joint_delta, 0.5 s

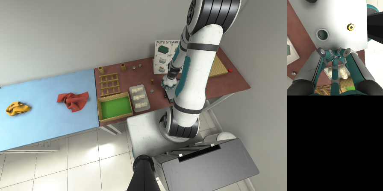R joints 22 31 133 1 15 -129, 394 -137 128, 0 0 -100, -28 96 0, 12, tips 0 -12 145, 11 -5 146, 10 12 147, -9 12 147, -12 -6 146. Torso joints 812. Base. Camera 1 169 936, 41 -12 -90, -27 -96 0

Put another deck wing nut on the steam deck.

R500505499500496854488t500501499i496503497m495496497r504495497l503502498 B500500500
